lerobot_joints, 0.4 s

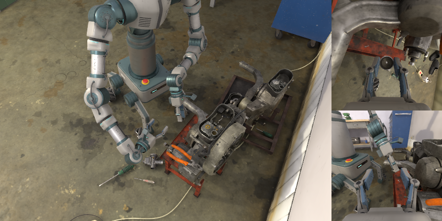R joints 50 33 -45 49 -50 101 -121, 451 -198 480, -36 93 -7, 93 36 0, 69. L joints 33 12 -64 99 -9 -74 101, 436 -38 392, 51 -13 -85, 45 -81 39, 35. Torso joints 100. Base. Camera 1024 -587 1575, -47 35 -81, 60 80 0
{"right_j1.pos": 50.1, "right_j2.pos": 33.4, "right_j3.pos": -45.3, "right_j4.pos": 49.1, "right_j5.pos": -50.1, "right_j6.pos": 101.3, "right_j7.pos": -121.0, "right_grip.pos": 72, "left_j1.pos": 33.4, "left_j2.pos": 11.6, "left_j3.pos": -64.2, "left_j4.pos": 99.0, "left_j5.pos": -9.3, "left_j6.pos": -73.7, "left_j7.pos": 101.2, "left_grip.pos": 37, "t1.pos": 100.3, "forward.pos": 0.0, "left.pos": 0.0, "turn_left.pos": 0.0}

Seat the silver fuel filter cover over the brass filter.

{"right_j1.pos": 46.9, "right_j2.pos": 32.7, "right_j3.pos": -45.5, "right_j4.pos": 56.4, "right_j5.pos": -50.7, "right_j6.pos": 95.1, "right_j7.pos": -118.0, "right_grip.pos": 55, "left_j1.pos": 25.7, "left_j2.pos": 21.2, "left_j3.pos": -62.2, "left_j4.pos": 111.1, "left_j5.pos": -16.2, "left_j6.pos": -50.6, "left_j7.pos": 110.0, "left_grip.pos": 31, "t1.pos": 101.5, "forward.pos": 0.0, "left.pos": -0.1, "turn_left.pos": 0.0}
